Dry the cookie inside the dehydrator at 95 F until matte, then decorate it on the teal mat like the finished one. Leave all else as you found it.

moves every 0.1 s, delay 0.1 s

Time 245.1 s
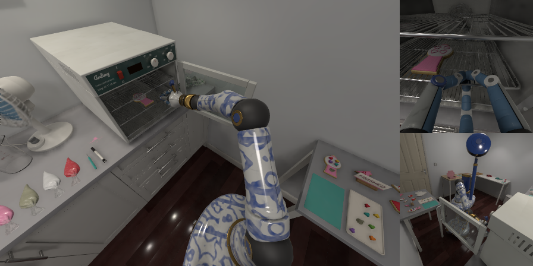C550 R449619412420525554559548565001t500493646i506501645m490506646e533564315 E515550

R516502489
R522502485
R528502480
R532502477
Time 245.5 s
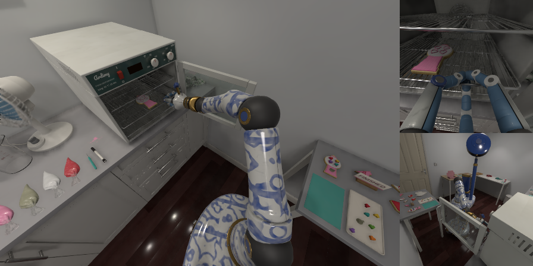C550 R456619405420525554559548565001t500493646i506501645m490506646e537558311 E515550

R534502476
R534502476
R534502476
R534502476
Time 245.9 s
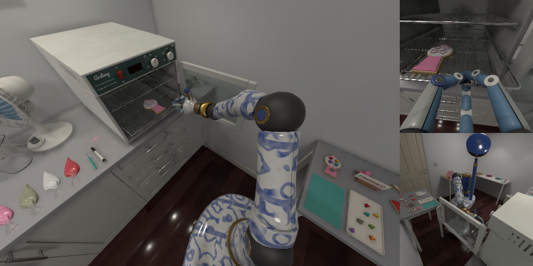C550 R470619394419525554558548565001t500493646i506501645m489506646e543551303 E515550

R535502476
R535503476
R535503476
R535503476
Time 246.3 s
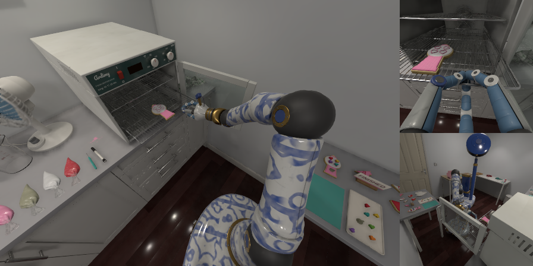C550 R483619384419525554558548565001t500493646i506501645m489506646e548545295 E515550

R534503477
R532503479
R526503484
R519503489
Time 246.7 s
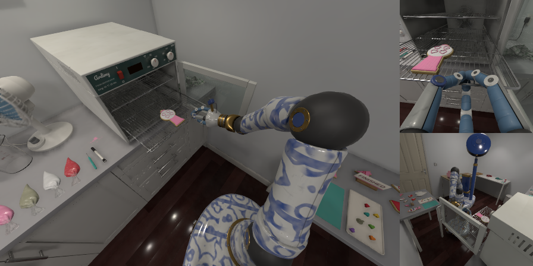C550 R495619374419525554558549565001t500493646i506501645m489506646e551542288 E515550

R512502495
R506500499t500524484i471486475m530483475
Rt500514490i481491484m522488484
Rt500495498i501503497m503499496
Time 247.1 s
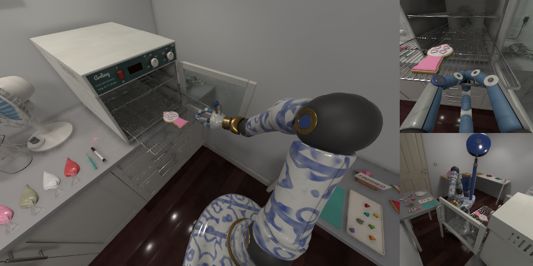C550 R497619372419525553558549565001t500493646i506501645m489506646e551541286 E515550

Rt500483500i517512501m488507500
Rt500481501i518513502m486510500
Rt500483502i516512503m485510501
Rt500492501i508505501m493505501
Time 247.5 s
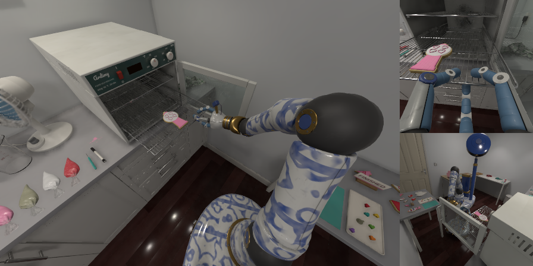C550 R498619373420526554559548565035t500474646i521512646m477513646e551541286 E515550

Rt500498501m498501501
hold
Rt500501500m501499500
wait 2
R509500493
R517500487500500499500t500497500i502502500m498501500
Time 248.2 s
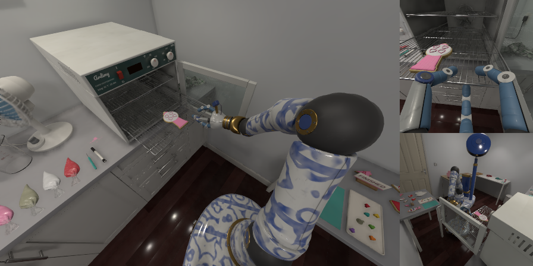C550 R498619372420526554559548565040t500472647i524514646m475514647e551540285 E515550

R516496486503498495500t500491500i507504500m493504500
R509494489506496489500t500486500i512507500m488507500
R501489493510493481500t500483500i515509500m485509500
R495485497514491475500t500483500i516509500m484509500
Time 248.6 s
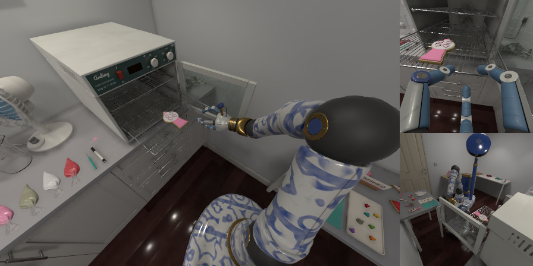C550 R503618367421532552561537570059t500462647i532518646m468519647e550537277 E515550

R492483498515488472500t500484500i515509500m485508500
R490483498515486471500i510506500m490506500
R491483498515484472500
R491483498514482472500
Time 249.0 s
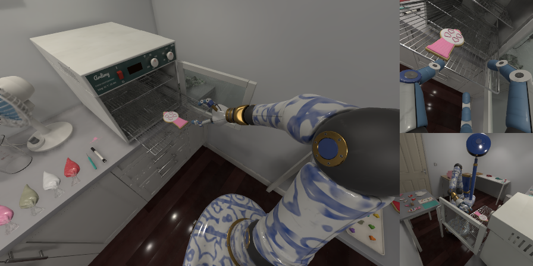C550 R500611366429552547553496585095t500444647i548528647m452528647e545534267 E515550

R491483499513481472500
R490484499512480473500
R486490500511478474500
R482495502510476474500
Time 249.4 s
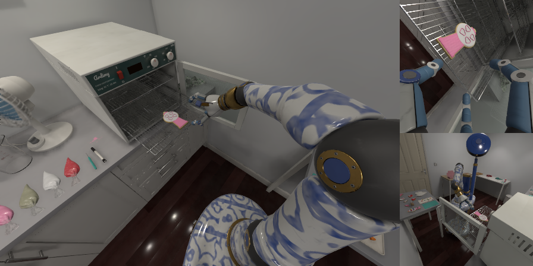C550 R496605366441570539518464591098t500443647i549528647m451528647e542533265 E515550

R480499503508475474500
R480500503507474475500
R480500503506473477500
R479500503505471478500
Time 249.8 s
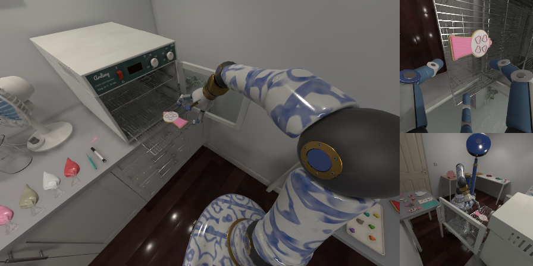C550 R488604367456585529469456584098t500443647i549528647m451529647e540536274 E515550

R479500503504471479500
R479500504502470479500
R479500504500470480500
R479501504499469482500
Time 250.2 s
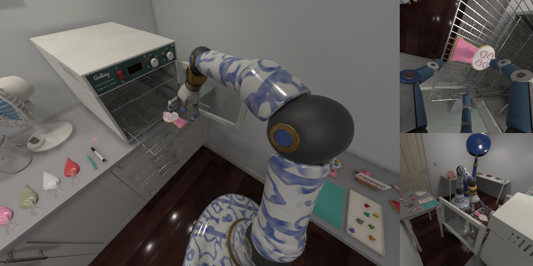C550 R479604368474595516424470558098t500443647i549528647m451529647e533542288 E515550

R480501503498470484500
R481500502496473486500
R484500502496477488500
R487501502496481491500
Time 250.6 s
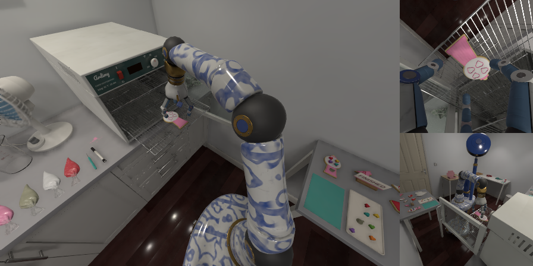C550 R472605369492600505403491521098t500443647i549528647m451529647e522552301 E515550

R491500501497486494500
R494500501498491496500
R497500500
R499500500500499500500
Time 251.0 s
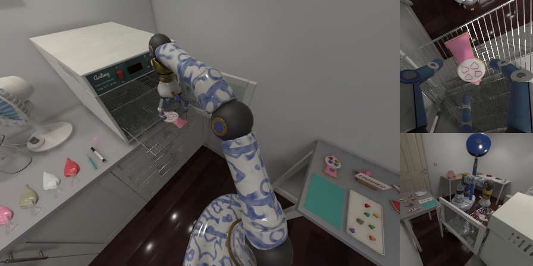C550 R468605369500600500400500502098t500443647i549528647m451529647e516559305 E515550

hold
R500499500500500500500
R500500500
hold
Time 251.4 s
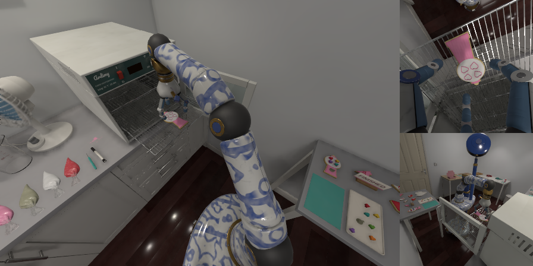C550 R468605369500600500400500502098t500443647i549528647m451529647e516559305 E515550

hold
hold
R495506503
R490512505
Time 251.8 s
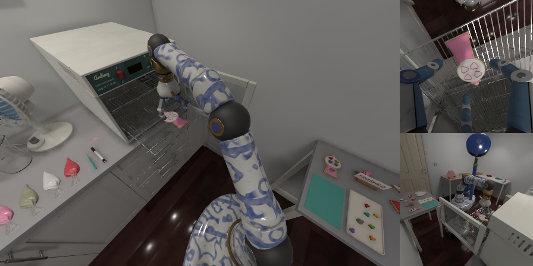C550 R467606370500600500400500502098t500443647i549528647m451529647e515560306 E515550

R489515506500499500500
R492514505
R496513502
R499513500
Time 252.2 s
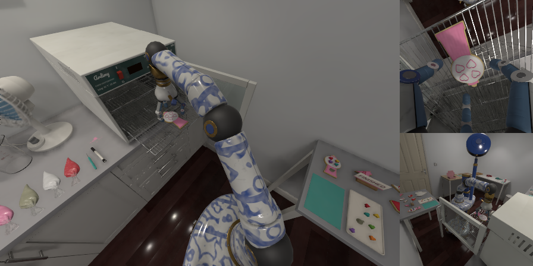C550 R464612371500600500400500501098t500443647i549528647m451529647e513563308 E515550

R500512500
R500510500
R500506500
R501502500
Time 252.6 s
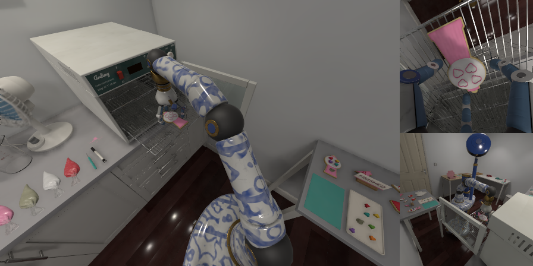C550 R464616371500600500400500501098t500443647i549529646m451529647e514562308 E515550

hold
Rt500504500i497498501m502499500
Rt500509500i492495501m507496500
Rt500512500i489493500m510494500
Rm510494500
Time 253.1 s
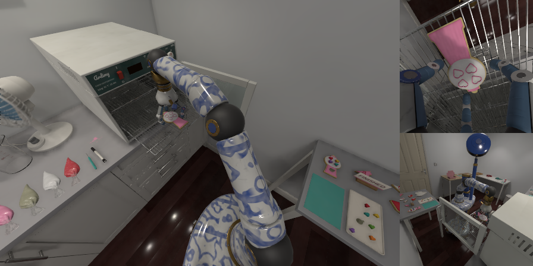C550 R464616371499600500400499501091t500449647i547528647m454527647e514562308 E515550

Rt500510500i490494500m510494500
Rt500504500i491494500m509494500
Rt500501500i497498500m502499500
Rt500503499i492495499m504498499
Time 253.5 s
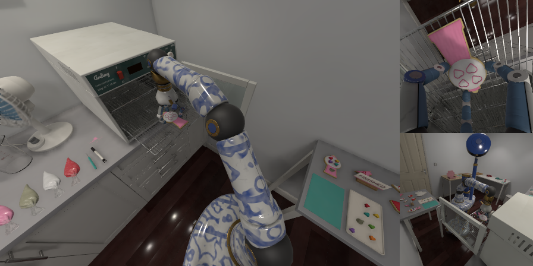C550 R464616371500600500400500501074t500456647i541524647m462521647e514562308 E515550

Rt500508498i488492498m508497498
Ri487492498m509497498
Rt500510498i486491498m510496498
Rm509498499
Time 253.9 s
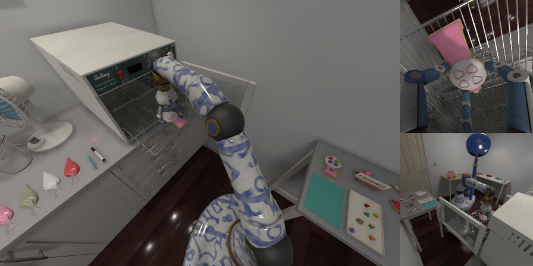C550 R464616371500600500400500501071t500457646i541524646m464520646e514562308 E515550

Ri486490498
hold
hold
R501496501
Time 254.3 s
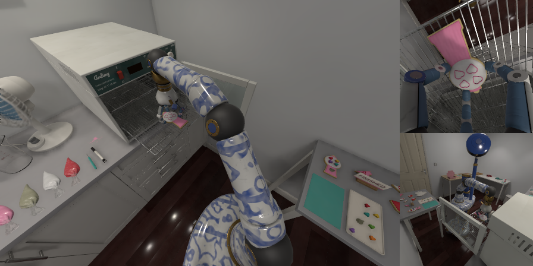C550 R464616371499600499400499501071t500458646i541524646m464521646e514562308 E515550

R502491500
R504486497
R506484494
R505490496m509499499
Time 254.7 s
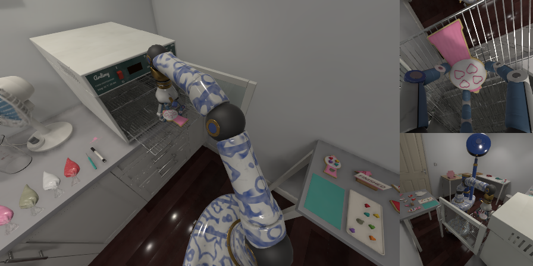C550 R465611370500600500400500501071t500458646i541523647m465521646e515561306 E515550

hold
R500499500
hold
hold
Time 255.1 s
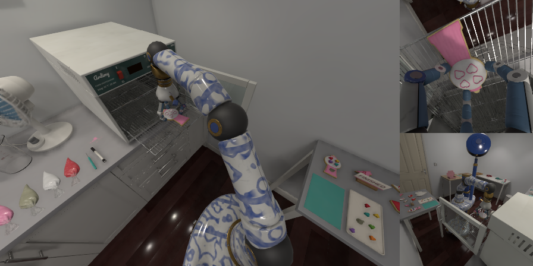C550 R466610370500600500400500501071t500458646i541523647m465521646e515560306 E515550

hold
E493499
E473497
Ri486489497m507499499 E443494
E410490
E380487
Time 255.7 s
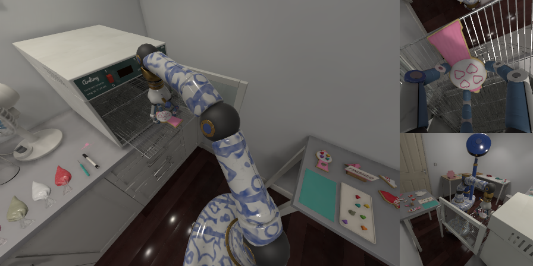C549 R447611364500600500401500488071t500458646i541523647m465521646e505561308 E507550

E359485
E348484
E348484
E358485
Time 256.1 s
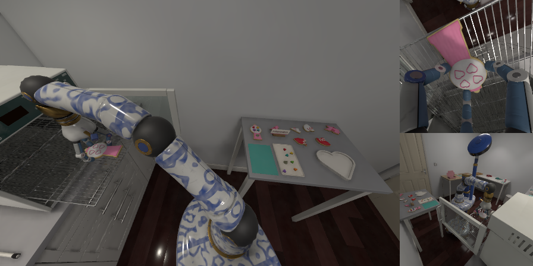C546 R382612313500600500424500435071t500458646i541523647m465522646e461562297 E474546

E380487
E411490
E447494
hold
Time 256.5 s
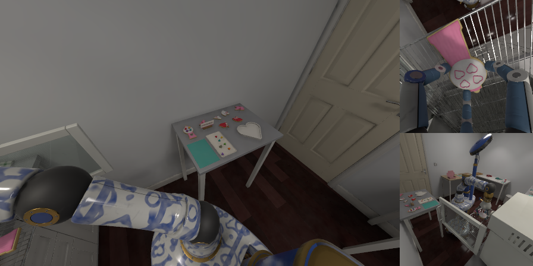C542 R356613246500600500465500406071t500458646i541523647m465522646e433563271 E445543

hold
hold
hold
hold
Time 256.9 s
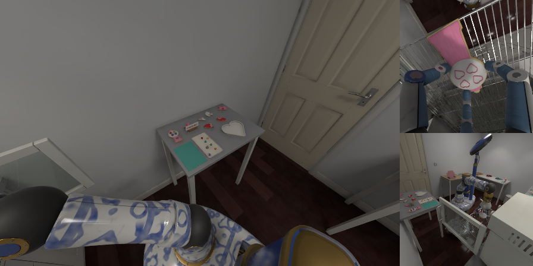C542 R355613238500600500470500405071t500458646i541523647m465522646e431563267 E442543

hold
R510495507
R521490515
R531487523
R535489528
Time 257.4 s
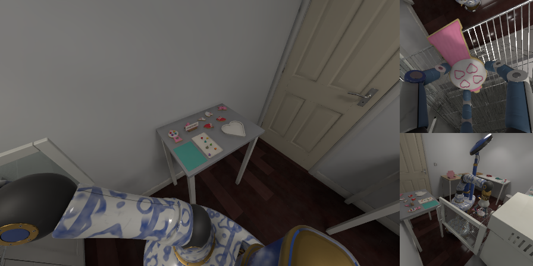C542 R363610244500600500470500405071t500458646i541523647m465522646e439554272 E442543

R539492533
R541495536
R542497536
R542497537
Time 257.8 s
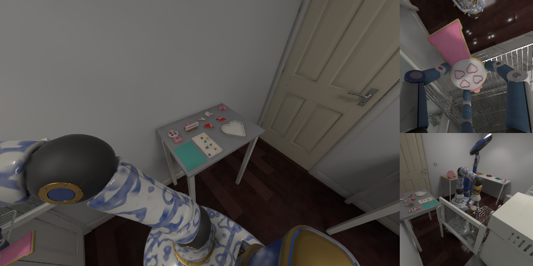C542 R380608258499600500470499405071t500458646i541523647m465522646e460542279 E442543

R540497539501502499500
R538498542501504499500
R534500546500507499500
R530501550500511499500
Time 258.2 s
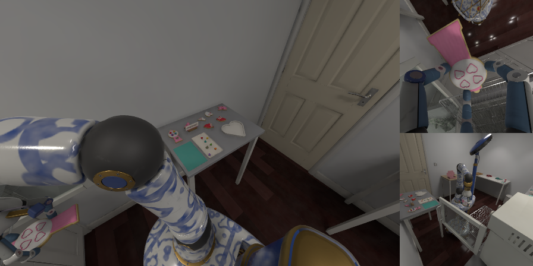C542 R396607276499600500464499407071t500458646i541523647m465522646e478536279 E442543

R524503554500515499500
R520504557501517499500
R519506557501519499500t501507499m507500499
R521507556501520499500
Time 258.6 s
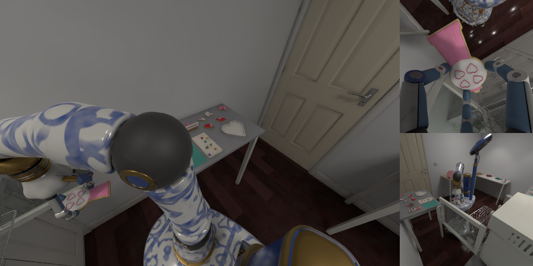C542 R406609299499600500443499418071t500458646i541523647m465522646e485535279 E442543

R523509555500520499500
R526512553500520499500
R528514552501519500500
R530516550501519500500
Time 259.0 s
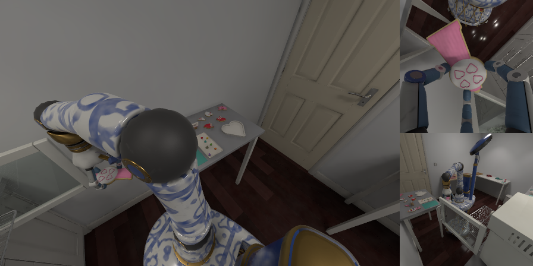C542 R417614322500600499422499438071t500458646i542523647m465522646e486535281 E442543

R532517548501520500500
R534519545501520499500
R538521541501519499500
R541523538501519500500
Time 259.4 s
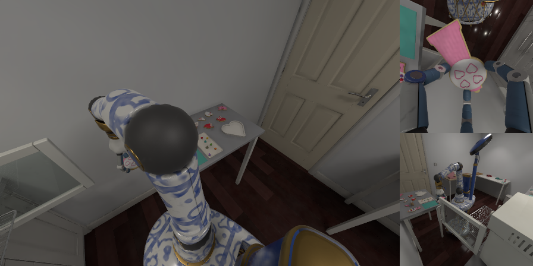C542 R432623341500600500407500463071t500458646i542523647m465522646e486535284 E442543

R542524536501518500500
R542524535500518499500
R541524537500517499500i485491497
R540525537501516499500
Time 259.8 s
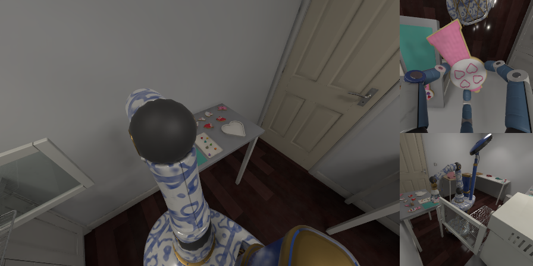C542 R450633356500600499401500489071t500458646i542523647m465522646e485536290 E442543

R539525539501516500500
R538525540501515500500
R537526541501514499500
R535525540501513499500
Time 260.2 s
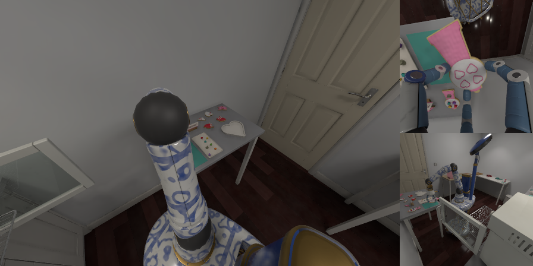C542 R467644372500600499401500511071t500458646i541523647m465522646e481540303 E442543

R534524539501513500500
R531522535501512500500
R524517527501509500500
R515511519501506500500
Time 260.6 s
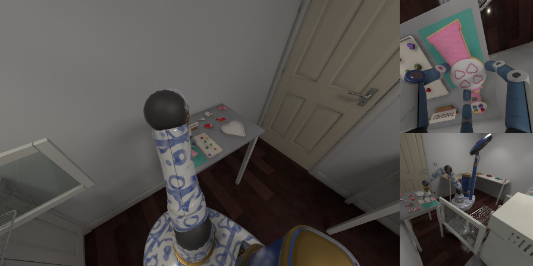C542 R480654386500600499404500528071t500458646i541523647m465522646e480546318 E442543

R507505510
R502501503
hold
hold
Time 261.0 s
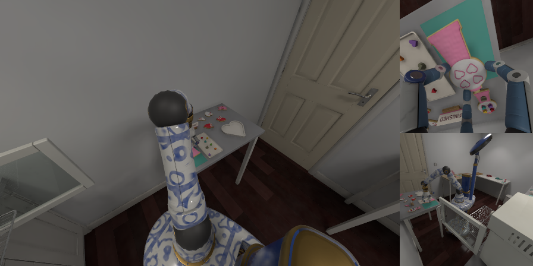C542 R482655389500600500405500530071t500458646i541523647m465522646e480548320 E442543

hold
R501509497500503499500
R502518494500505500500
R502521493500505500500
R502519495500504500500
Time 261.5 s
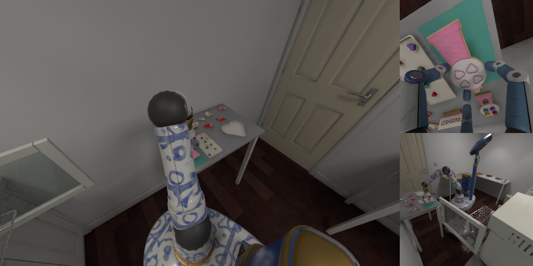C542 R483660387500600500406500535071t500458646i541523647m465522646e480549321 E442543

R501515497
R501513499
R500509500
R500506500
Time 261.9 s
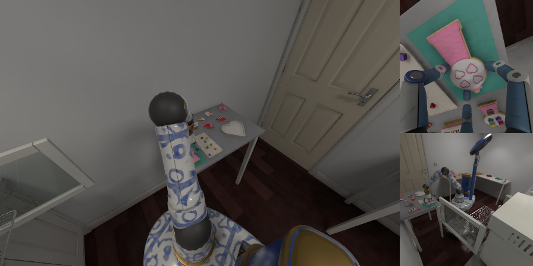C542 R483666386500600500407500537071t500458646i541523647m465522646e479550324 E442543

R500503500
R500501500t500506499i488493498m505499499
Rt500502500i496498500m502500500
Rt500499500i501500500m499500500
